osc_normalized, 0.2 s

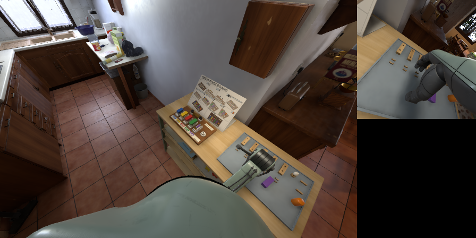R 497 -298 908, 0 1 -100, 78 -63 0, 87, tips 20 3 149, 31 109 150, 8 109 150, -13 48 80. Base. Camera 104 24 1614, 62 21 -76, 32 -95 0

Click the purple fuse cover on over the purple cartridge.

[-0.132, -0.249, -0.023, 0.003, -0.001, -0.010, -0.51, 0.000, 0.000, 0.000, 0.000, 0.000, 0.000, 0.000, 0.000, 0.000, 0.000, 0.000, 0.000, 0.000, 0.000, 0.000]
